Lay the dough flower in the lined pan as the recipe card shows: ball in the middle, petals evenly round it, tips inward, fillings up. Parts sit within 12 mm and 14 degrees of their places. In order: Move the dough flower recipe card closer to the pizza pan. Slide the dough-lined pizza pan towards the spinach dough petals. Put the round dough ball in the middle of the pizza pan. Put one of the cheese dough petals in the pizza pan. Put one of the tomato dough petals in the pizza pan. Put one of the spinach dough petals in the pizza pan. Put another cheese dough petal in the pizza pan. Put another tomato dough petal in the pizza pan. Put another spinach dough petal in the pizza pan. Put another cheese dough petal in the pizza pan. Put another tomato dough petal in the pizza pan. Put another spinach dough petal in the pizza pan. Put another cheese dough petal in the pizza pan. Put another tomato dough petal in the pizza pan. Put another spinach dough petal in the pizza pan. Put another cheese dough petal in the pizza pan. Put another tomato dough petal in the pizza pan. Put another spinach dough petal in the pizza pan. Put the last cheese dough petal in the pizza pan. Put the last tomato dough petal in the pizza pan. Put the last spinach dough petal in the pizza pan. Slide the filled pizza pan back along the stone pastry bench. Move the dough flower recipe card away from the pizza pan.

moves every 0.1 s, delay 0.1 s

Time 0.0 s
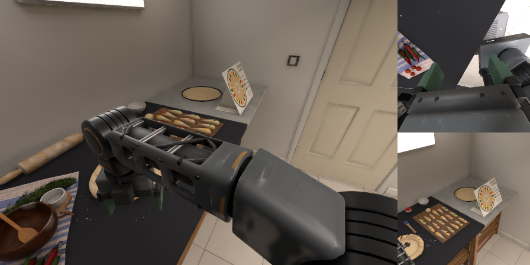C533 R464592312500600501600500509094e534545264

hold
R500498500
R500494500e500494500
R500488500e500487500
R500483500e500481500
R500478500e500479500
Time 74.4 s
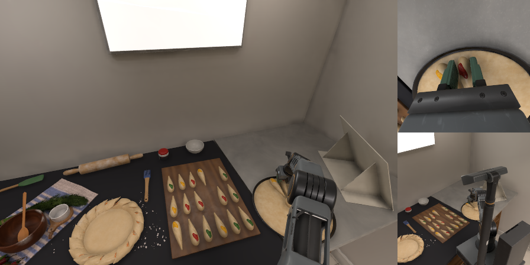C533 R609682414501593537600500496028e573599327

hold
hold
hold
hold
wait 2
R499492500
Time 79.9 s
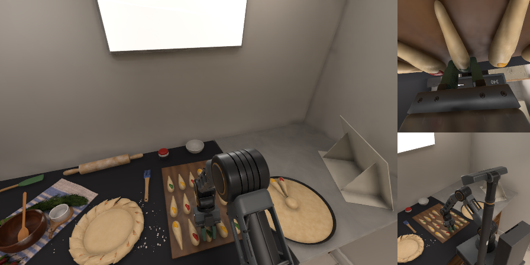C533 R509682341510587451598500520028e521571317

R506474504500507500500
R513470508500514500500
R523479515500525500500
R532492521500534500500
R536500525499538500500
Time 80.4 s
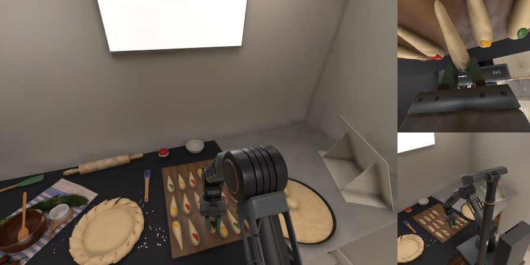C533 R515670345499587451600500499027e528565313

R537501525500539499500
R537501525500539499500
R537501525500538500500
R537501526500538500500
R537501526500539499500
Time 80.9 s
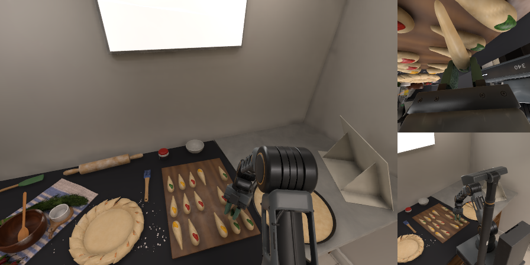C533 R534671358467587462576500434027e545568316

R538501526500539499500
R538500527501538500500
R539501528501539500500
R540501528500539499500
R540501527500539499500
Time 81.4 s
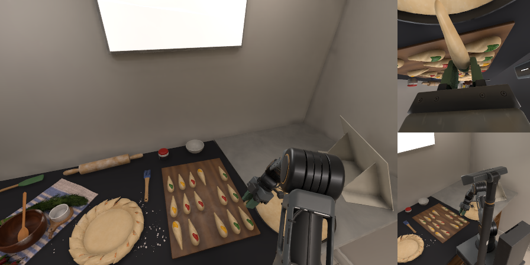C533 R554671372451587493514500401027e558571316

R541500527501538500500
R542501527501539500500
R542501527500539499500
R542501527500539499500
R541501526500538499500
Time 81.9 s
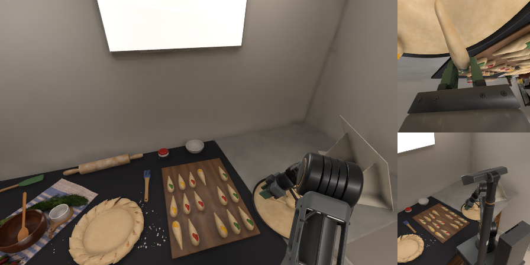C533 R574671385456587524452500412027e567574315

R543500526500539499500
R543500526500539499500
R543501525500539499500
R543501525500539499500
R543501524500538499500
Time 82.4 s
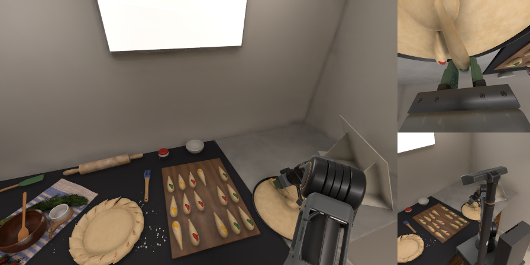C533 R599672400486587547404500471028e572579316

R540500523500536499500
R534500519500531498500
R526500515501524498500
R517500510501516499500
R509500506500509499500
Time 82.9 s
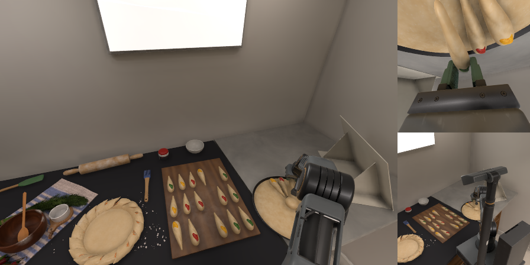C533 R619672410515587548405500530028e574588321

R504500503499504499500
hold
hold
hold
hold
hold
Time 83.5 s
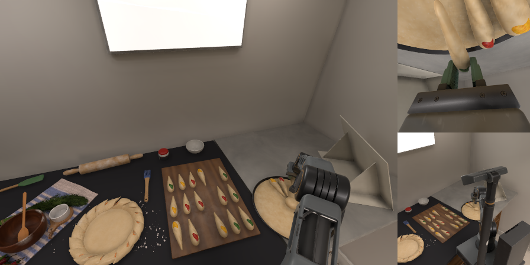C533 R621672412520587546408501538027e574590323

R499505501
R498511502501500501500
R498519503
R500521502
R500518500
R500512500500500500507
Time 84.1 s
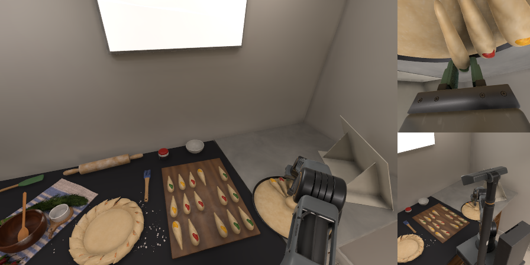C533 R621679413519587546408499538027e575595324

hold
hold
R500500500
hold
hold
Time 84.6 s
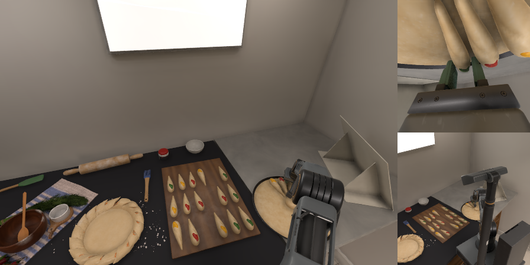C533 R621682413519587546408499538035e575597325

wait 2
R499492500
R498484500500498500500
R492474501499493500500
R485471502497487501510
R473479504494477501500
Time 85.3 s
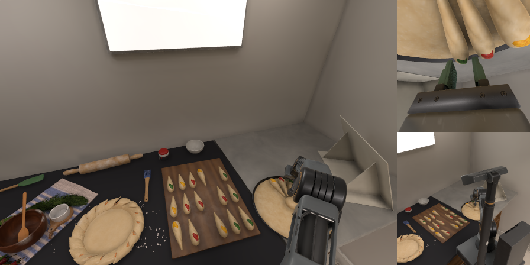C533 R619676413517587547406500534034e574593324

R462492504492468501500
R457501505491463501500
R458502505491462500500
R458502504491462499500
R459501503492463498500
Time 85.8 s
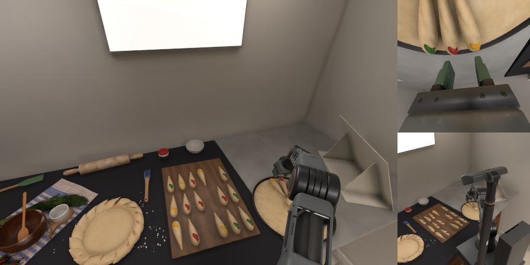C533 R601671415493593536402500479044e570592326

R459502503493463496500
R460502503493463495500
R460501504493462494500
R461501504494462494500
R461501504496463493500
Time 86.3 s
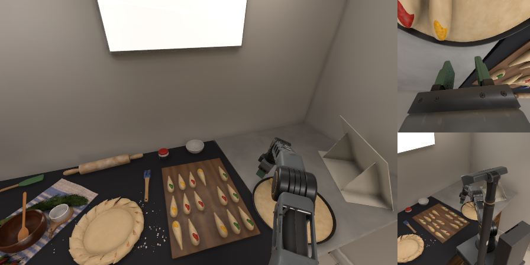C533 R579672416483598514437500422044e562600332

R462501504497463492500
R462501504498463492500
R462501505499463492500
R463501506500463491500
R462501506501463491500
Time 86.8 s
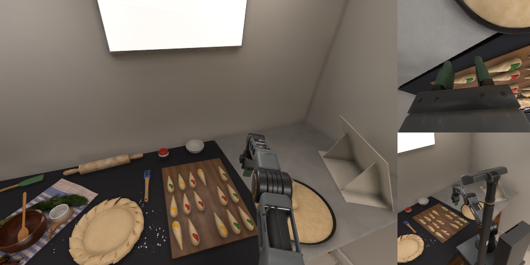C533 R559672419494600500501500400044e550605336

R462501506503463492500
R462500507504464493500
R462500507505463493500
R461501508506463493500
R462500508507463495500
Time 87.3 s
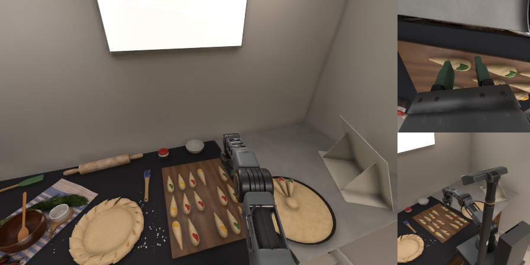C533 R539673422508599506564500423044e537603337

R461501508507463496500
R460500508508463497500
R459501507509463497500
R460500507509464499500
R462500507508466500500
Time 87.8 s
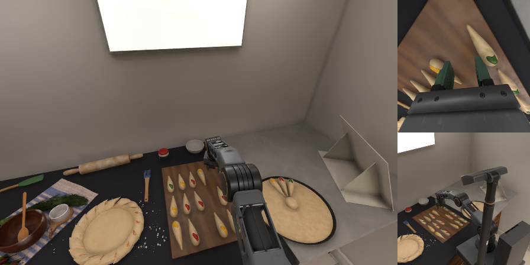C533 R518673426506597526598500480044e528597334

R468500506507471501500
R475500504505477501500
R484500503503485501500
R490500502502491501500
hold
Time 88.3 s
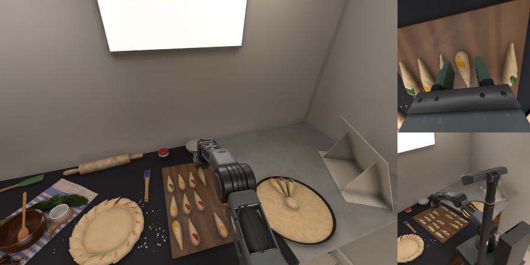C533 R502673429491593535596499527044e524597333

R499500500
hold
hold
hold
R500505501
R499511501
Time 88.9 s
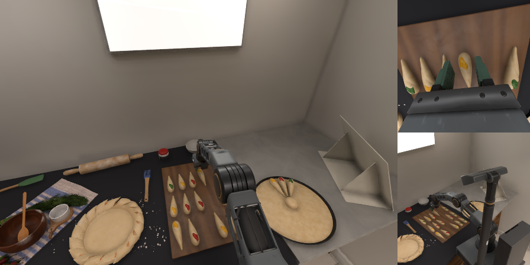C533 R501673429489593536595500530044e524597333

R499518501
R499520501
R500517500
R500511500
R500505500
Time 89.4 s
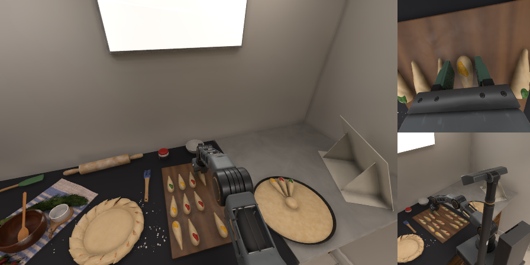C533 R501681429489593535595500530044e523603335

hold
hold
R500500500500500500482
hold
hold
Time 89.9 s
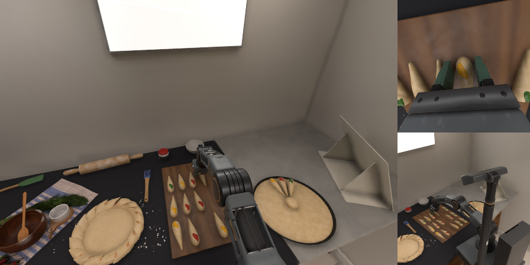C533 R501682430489593535595500530043e523604335

hold
hold
hold
hold
hold
R501492500
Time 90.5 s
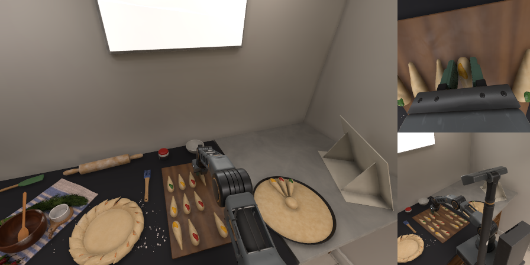C533 R501683430489593535595500530028e523604335

R502484500500501500500
R508473498501502500500
R518470496500504500500
R537477493500508500500
R554492490500512500500
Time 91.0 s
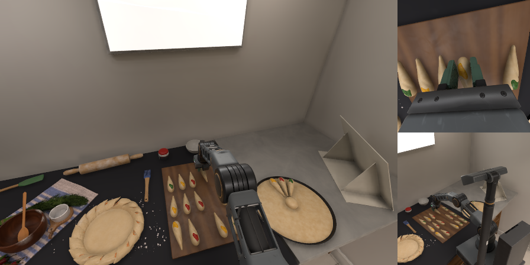C533 R505673429490593537596500527028e525596333

R562500489500514500500
R562501489500515500500
R561501488499515500500
R562501488499514500500
R562501488500514500500
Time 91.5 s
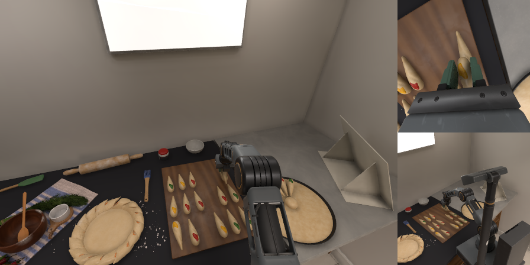C533 R535671423499593538600500503028e538585329

R562501488500515500500
R561501488500515500500
R562501489500514499500
R562501488500514499500
R562501488500514500500
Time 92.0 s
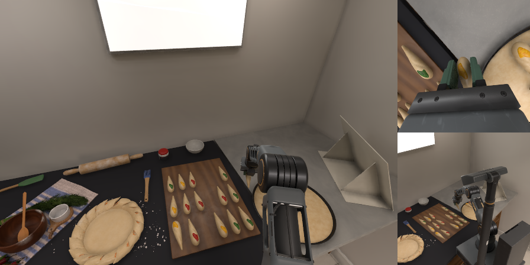C533 R568672417508593537597501477028e551583327

R562501488500515500500
R562501488500515500500
R561501488500514500500
R561501488500514500500
R559501489499514499500
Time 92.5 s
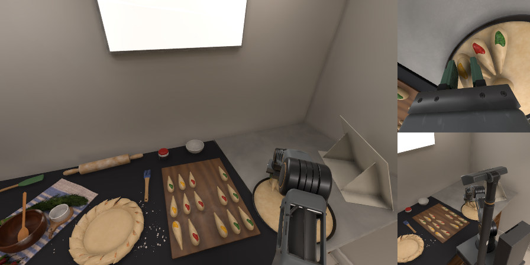C533 R601672411517593534588501452028e565586325

R557501489499513499500
R547501491500511500500
R537501493501509500500
R523501495500506499500
R514500497500503499500
